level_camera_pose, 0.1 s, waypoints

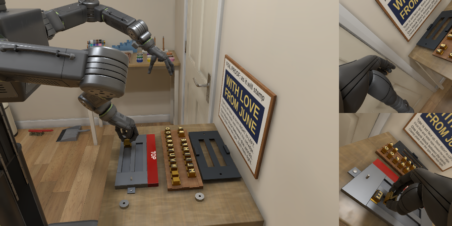R -156 498 735, 0 100 0, 100 0 9, 15, tips 13 25 104, 20 52 106, 6 53 105, -8 35 47, -18 35 43. L -41 342 1031, 0 100 0, -99 0 16, 81, tips 13 10 103, 18 -89 104, 3 -90 105, -11 -90 102, -24 -88 86. Base. Camera 555, 0 47 88, 100 0 0
R461624434500600500600500509015t500500500i500500500m500500500r500500500l500500500 L490585508500600500401500516081t500500500i500500500m500500500r500500500l500500500 B500500500

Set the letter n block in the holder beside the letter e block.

R461627434501600501600499502000t503520492i498488496m499490496r500499500l501499501 L490586508
